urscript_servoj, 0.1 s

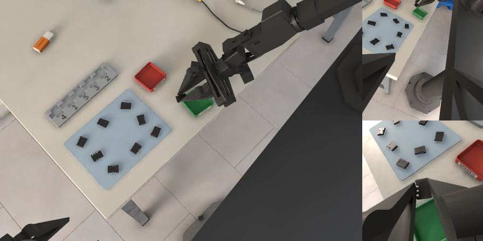R joints 40 16 123 105 16 59, 391 -127 864, 36 63 -69, 88 -48 1, 15. L joints 16 -8 130 65 60 79, 323 229 989, 1 -82 -58, -99 -10 13, 66. Camera 166 140 1625, 24 -26 -94, -76 -65 -1
servoj([0.6902, 0.2804, 2.1537, 1.8271, 0.2752, 1.0321]) # right
rq_move(196) # right
servoj([0.2783, -0.1359, 2.2657, 1.1333, 1.0457, 1.3858]) # left
rq_move(0) # left

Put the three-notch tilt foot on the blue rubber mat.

servoj([0.7141, 0.3285, 1.9935, 1.4936, 0.2685, 1.3740]) # right
rq_move(235) # right
